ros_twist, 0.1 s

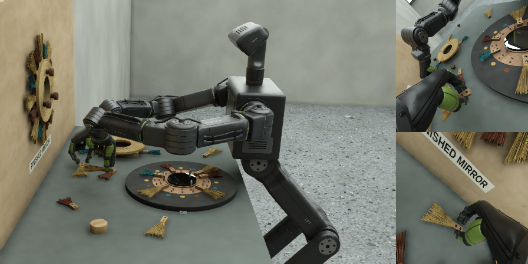R 644 -32 872, 0 0 -100, 100 8 0, 20, tips 15 29 124, 24 64 125, 6 64 125, -10 40 66, -21 39 60. L 527 164 927, 1 1 -100, 11 99 1, 11, tips 15 -34 124, 23 -60 125, 6 -60 125, -10 -41 58, -21 -40 53. Base. Camera 357 1741 1580, -8 -95 -31, -100 6 6

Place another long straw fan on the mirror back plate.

right_twist: {linear: {x: 0.000, y: 0.000, z: 0.000}, angular: {x: 0.00, y: 0.00, z: 0.00}}
right_gripper: {position: 0.020}
right_thumb: {thumb_x: 0.000, thumb_y: 0.000, thumb_z: 0.000}
right_index: {index_x: 0.000, index_y: 0.000, index_z: 0.000}
right_middle: {middle_x: 0.000, middle_y: 0.000, middle_z: 0.000}
right_ring: {ring_x: 0.000, ring_y: 0.000, ring_z: 0.000}
right_little: {little_x: 0.000, little_y: 0.000, little_z: 0.000}
left_twist: {linear: {x: -0.243, y: -0.075, z: -0.002}, angular: {x: -0.03, y: 0.03, z: 0.16}}
left_gripper: {position: 0.000}
left_thumb: {thumb_x: 0.000, thumb_y: 0.000, thumb_z: 0.000}
left_index: {index_x: 0.000, index_y: 0.000, index_z: 0.000}
left_middle: {middle_x: 0.000, middle_y: 0.000, middle_z: 0.000}
left_ring: {ring_x: 0.000, ring_y: 0.000, ring_z: 0.000}
left_little: {little_x: 0.000, little_y: 0.000, little_z: 0.000}
cmd_vel: {linear: {x: 0.000, y: 0.000}, angular: {z: 0.00}}
